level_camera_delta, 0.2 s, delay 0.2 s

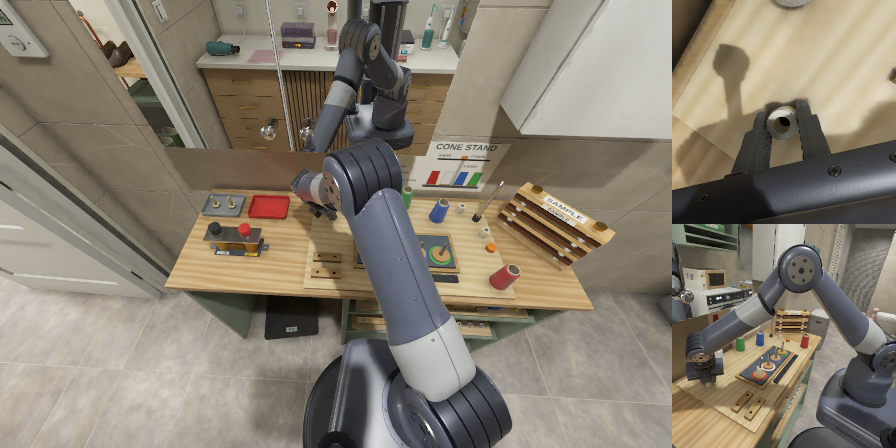R -18 686 556, 27 92 29, 73 0 -68, 26. Base. Camera 718, 0 80 60, 100 0 0

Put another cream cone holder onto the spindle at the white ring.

R508476491501506500494 B500500500
